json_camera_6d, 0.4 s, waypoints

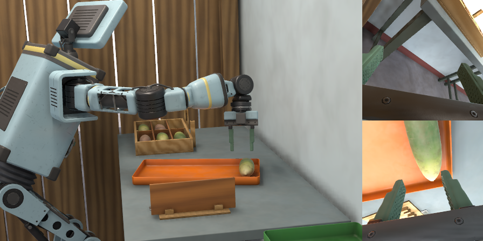R 203 90 1830, 2 100 -4, 99 -2 -13, 54. L -508 86 2525, 97 25 -5, 4 -37 -93, 110. Base. Camera 585, -5 -98 -21
{"right": {"position": [0.203, 0.090, 1.830], "rotation": [0.135, 0.042, 0.990, 0.991, -0.022, -0.134], "gripper": 0.054}, "left": {"position": [-0.508, 0.086, 2.525], "rotation": [0.247, -0.894, 0.374, 0.044, -0.375, -0.926], "gripper": 0.110}, "base": [0.000, 0.000, 0.000]}

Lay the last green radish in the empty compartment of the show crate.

{"right": {"position": [0.216, 0.114, 1.807], "rotation": [0.145, 0.076, 0.986, 0.989, -0.018, -0.144], "gripper": 0.054}, "left": {"position": [-0.508, 0.085, 2.525], "rotation": [0.247, -0.894, 0.374, 0.043, -0.375, -0.926], "gripper": 0.110}, "base": [0.000, 0.000, 0.000]}
